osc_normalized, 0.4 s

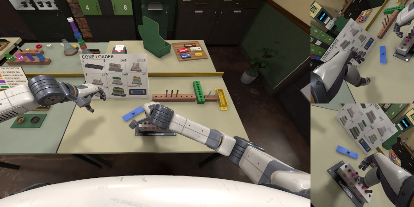R 442 28 120, 4 -1 -100, 94 35 3, 26, tips 15 26 124, 24 66 126, 6 67 125, -10 41 64, -22 40 57. L 464 268 216, 0 0 -100, -91 41 0, 59, tips 15 -9 124, 24 -84 126, 6 -84 125, -10 -40 66, -22 -39 60. Base. Head 0 55. Camera 122 1 706, 57 0 -82, 0 -100 0

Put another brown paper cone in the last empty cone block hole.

[0.403, -0.326, 0.089, 0.002, 0.018, 0.002, 0.45, 0.000, 0.000, 0.000, 0.001, -0.008, -0.005, 0.000, 0.000, 0.000, 0.000, -0.007, 0.010, 0.002, 0.000, 0.006, 0.000, 0.000, 0.000, 0.000, 0.000, 0.000, -0.25, 0.000, 0.000, 0.000, 0.000, 0.000, 0.000, 0.000, 0.000, 0.000, 0.000, 0.000, 0.000, 0.000, 0.000, 0.000, 0.000, 0.000, 0.000, 0.000, 0.000]
